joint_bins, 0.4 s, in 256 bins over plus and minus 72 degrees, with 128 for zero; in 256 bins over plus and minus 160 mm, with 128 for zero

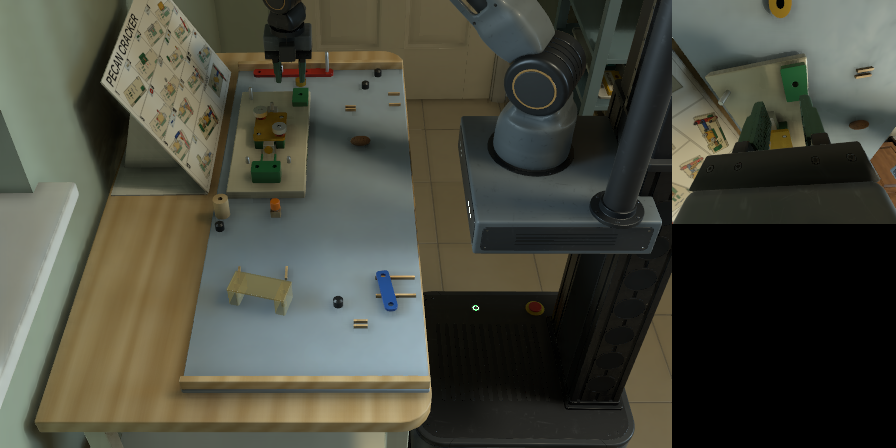R joints 28 43 85 0 52 61, 524 -249 101, 0 0 -100, -100 -1 0, 38. Torso joints 518. Base. Camera 375 1151 1025, 3 -71 -70, -100 -2 -2

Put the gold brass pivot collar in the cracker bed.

141 143 110 128 131 115 103 128 128 128 128
